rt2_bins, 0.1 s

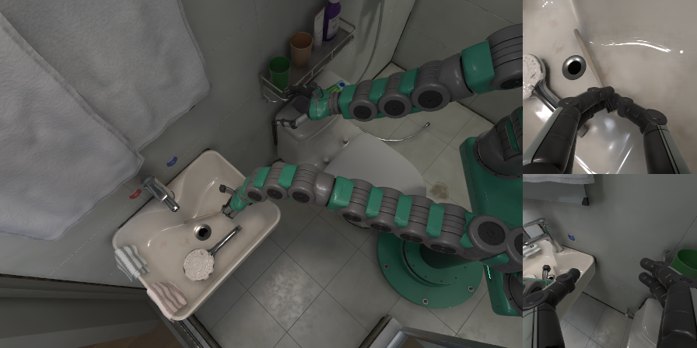R 769 -254 1080, 88 -21 -43, -24 -97 0, 84, tips 0 -52 145, 12 50 147, -12 50 147. L 973 -27 794, 56 7 -83, -20 -96 -21, 0, tips 0 8 145, 12 -2 144, -12 -13 147. Camera 741 279 1870, 10 -37 -92, -99 -5 -9

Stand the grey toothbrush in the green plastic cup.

0 128 128 128 128 128 128 84 128 128 128 128 128 128 128 128 128 128 128 130 128 128 128 255 128 128 128 128 128 128 128 128 128
